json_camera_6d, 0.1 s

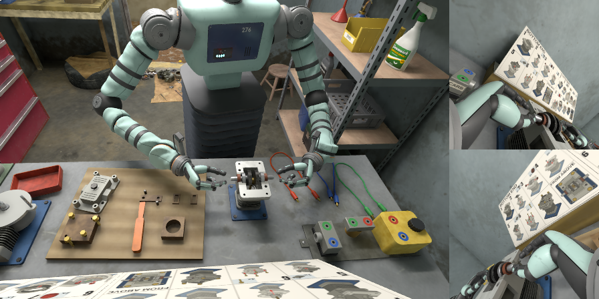R -6 80 683, 100 2 7, 3 72 -69, 8, tips 13 24 104, 13 53 106, 5 36 62. L 164 76 700, -99 6 -14, -14 -72 68, 7, tips 13 -26 105, 13 -53 105, 6 -37 62. Base. Camera 678, 6 -69 -72
{"right": {"position": [-0.006, 0.080, 0.683], "rotation": [0.061, -0.691, -0.720, 0.032, 0.723, -0.691], "gripper": 0.008, "thumb": [0.013, 0.024, 0.104], "index": [0.013, 0.053, 0.106], "middle": [0.005, 0.036, 0.062]}, "left": {"position": [0.164, 0.076, 0.700], "rotation": [0.059, -0.693, -0.719, -0.139, -0.719, 0.681], "gripper": 0.007, "thumb": [0.013, -0.026, 0.105], "index": [0.013, -0.053, 0.105], "middle": [0.006, -0.037, 0.062]}, "base": [0.000, 0.000, 0.000]}

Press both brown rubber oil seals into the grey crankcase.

{"right": {"position": [0.010, 0.082, 0.686], "rotation": [0.061, -0.691, -0.720, 0.032, 0.723, -0.691], "gripper": 0.003, "thumb": [0.013, 0.028, 0.104], "index": [0.013, 0.050, 0.106], "middle": [0.005, 0.036, 0.062]}, "left": {"position": [0.148, 0.079, 0.700], "rotation": [0.058, -0.693, -0.718, -0.140, -0.718, 0.682], "gripper": 0.004, "thumb": [0.013, -0.028, 0.104], "index": [0.013, -0.050, 0.105], "middle": [0.005, -0.037, 0.061]}, "base": [0.000, 0.000, 0.000]}
